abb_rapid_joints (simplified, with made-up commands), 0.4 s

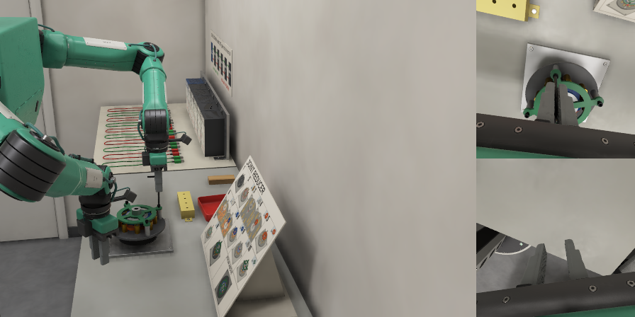R joints 81 54 -124 131 56 -64 43, 348 -239 120, -1 0 -100, 70 -72 -1, 26. L joints 79 32 -106 112 -108 73 93, 469 93 157, 0 0 -100, 15 -99 0, 5. Torso joints 812. Base. Camera 609 -1414 843, 6 93 -37, 100 -6 1
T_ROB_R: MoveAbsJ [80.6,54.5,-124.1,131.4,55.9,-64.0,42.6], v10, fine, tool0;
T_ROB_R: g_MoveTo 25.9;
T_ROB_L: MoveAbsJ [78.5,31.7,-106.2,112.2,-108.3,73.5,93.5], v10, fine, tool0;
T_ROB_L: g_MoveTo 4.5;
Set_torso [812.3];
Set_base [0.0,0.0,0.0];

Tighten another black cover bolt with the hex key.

T_ROB_R: MoveAbsJ [80.6,54.5,-124.1,131.5,56.0,-64.1,42.5], v10, fine, tool0;
T_ROB_L: MoveAbsJ [74.3,32.9,-101.3,112.6,-110.3,77.2,140.4], v50, fine, tool0;
T_ROB_L: g_MoveTo 0.3;
